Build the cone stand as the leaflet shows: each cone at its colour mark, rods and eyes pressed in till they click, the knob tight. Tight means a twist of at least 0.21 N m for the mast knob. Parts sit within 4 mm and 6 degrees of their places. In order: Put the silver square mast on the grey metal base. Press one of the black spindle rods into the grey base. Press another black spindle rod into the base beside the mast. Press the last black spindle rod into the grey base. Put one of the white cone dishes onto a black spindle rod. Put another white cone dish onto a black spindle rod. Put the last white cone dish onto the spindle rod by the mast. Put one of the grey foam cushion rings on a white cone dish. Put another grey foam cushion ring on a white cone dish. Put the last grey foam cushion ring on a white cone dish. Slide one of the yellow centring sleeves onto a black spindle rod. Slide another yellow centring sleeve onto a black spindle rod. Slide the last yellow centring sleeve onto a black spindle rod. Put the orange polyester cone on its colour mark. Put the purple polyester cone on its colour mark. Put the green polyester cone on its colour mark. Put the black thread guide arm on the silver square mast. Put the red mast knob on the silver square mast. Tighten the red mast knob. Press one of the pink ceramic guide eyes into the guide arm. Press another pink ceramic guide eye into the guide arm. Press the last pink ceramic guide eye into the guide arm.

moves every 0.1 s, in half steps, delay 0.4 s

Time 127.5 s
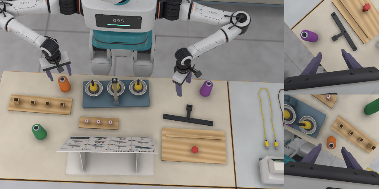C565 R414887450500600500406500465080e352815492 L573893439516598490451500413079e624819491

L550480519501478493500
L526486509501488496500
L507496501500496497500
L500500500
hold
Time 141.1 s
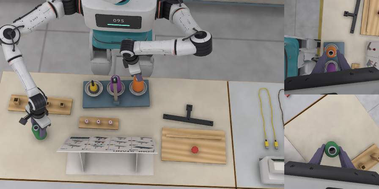C565 R389908385481597483432500573052e371814458 L516876444521598505525500403040e578793441

L569534464497464500500
L568534463497464500500
L567536465499464502500
L565536463497464500500
L565536461497464500500
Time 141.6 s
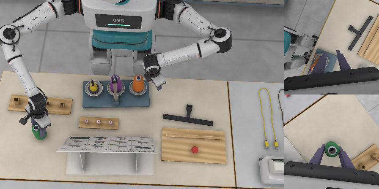C565 R389908385481597483432500573052e371814458 L535883437516598511555501417040e594799449

L562536461497462500500e525520524
L564540462497462500500e520514522
L563538459497464500500
L563536459496464499500
L559538461496464499500
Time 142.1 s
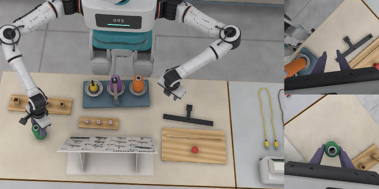C565 R389908385481597483432500573052e371814458 L555895425509599515583501445040e608808459

L553534469497470500500
L540524474497478500500
L523512485497488500500
L507504495
L500500500498500499500
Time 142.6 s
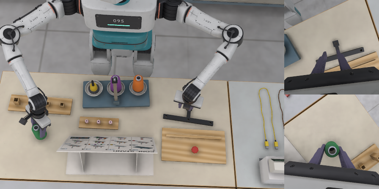C565 R389908385481597483432500573052e371814458 L572905415503599515597500477040e611813463

hold
R500496500 L499504502
R503482503 L499520504
R509466508 L499538507
R527454523 L499542507
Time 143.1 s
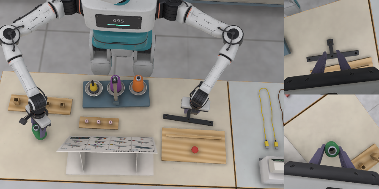C565 R389908385481597483432500573052e371814458 L577908412502599514599500485040e611814463

R543446539 L500540506e500520497
R554442551 L500534506e501524498
R559444558 L502526504500500500472e500514500
R562446560 L502514501
R563448561
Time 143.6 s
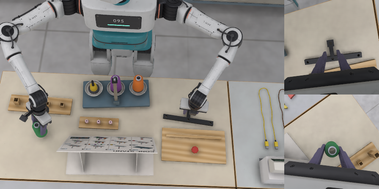C565 R394900388481597482432500573052e369809461 L576916414502599514599500485040e611818462

R565448560
R566450561
R566452561
R565454563e521462494
R566454564 L500500500500500500492
